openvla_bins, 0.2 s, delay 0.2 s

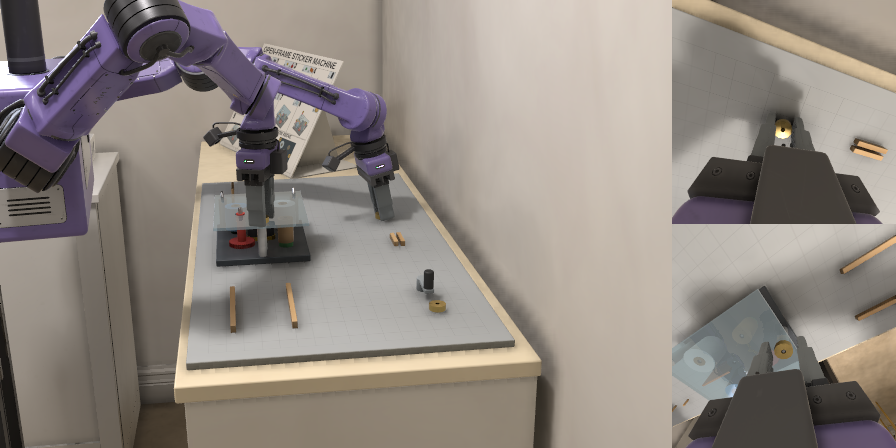R -128 -15 1540, 2 95 32, -24 31 -92, 36. L 95 -26 1782, 22 91 36, 26 30 -92, 25. Base. Camera 574, -2 -95 -32

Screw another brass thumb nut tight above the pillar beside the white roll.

147 117 109 128 96 116 99 116 104 116 128 125 127 43 128 128 128
